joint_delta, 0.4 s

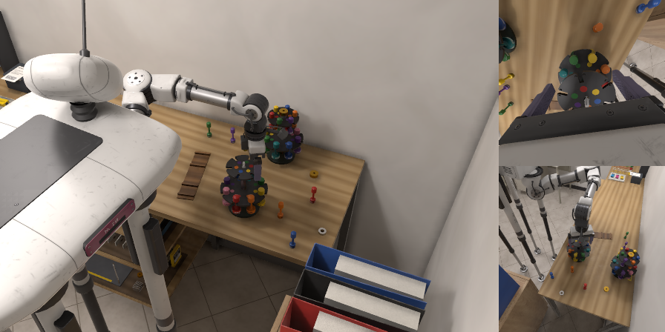R joints -37 105 85 118 -105 -87 -26, 627 -171 193, 0 -1 -100, -82 -57 0, 108. Torso joints 687. Base. Camera -402 -706 1256, 65 35 -68, 48 -88 0

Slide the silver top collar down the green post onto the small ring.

R576513503435487486472460 T499 B500500500
